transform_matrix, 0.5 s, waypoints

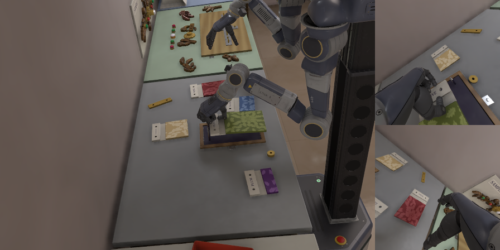R 345 -352 193, 0 0 -100, 100 0 0, 96, tips 15 -12 123, 21 106 124, 4 106 125, -13 107 122, -28 104 102. L 417 55 79, -6 -11 -99, -100 1 6, 17, tips 17 -25 107, 17 -68 108, 6 -45 63, -10 -44 56, -22 -42 51. Base. Camera 390 1211 944, 9 -80 -60, -99 -1 -14
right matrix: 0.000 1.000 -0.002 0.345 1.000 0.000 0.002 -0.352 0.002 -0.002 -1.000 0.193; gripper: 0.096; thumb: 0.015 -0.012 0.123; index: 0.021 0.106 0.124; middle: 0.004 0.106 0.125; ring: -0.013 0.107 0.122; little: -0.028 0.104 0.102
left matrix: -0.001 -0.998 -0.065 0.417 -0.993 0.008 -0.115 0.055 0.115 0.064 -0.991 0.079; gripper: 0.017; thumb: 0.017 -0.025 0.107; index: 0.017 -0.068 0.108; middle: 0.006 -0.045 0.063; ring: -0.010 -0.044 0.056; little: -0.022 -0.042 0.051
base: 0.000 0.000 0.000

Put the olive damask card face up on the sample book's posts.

right matrix: 0.000 1.000 -0.003 0.345 1.000 0.000 0.003 -0.352 0.003 -0.003 -1.000 0.193
left matrix: -0.001 -0.998 -0.059 0.441 -0.996 0.006 -0.086 0.020 0.086 0.058 -0.995 0.076; gripper: 0.002; thumb: 0.018 -0.037 0.102; index: 0.019 -0.056 0.103; ring: -0.010 -0.043 0.056
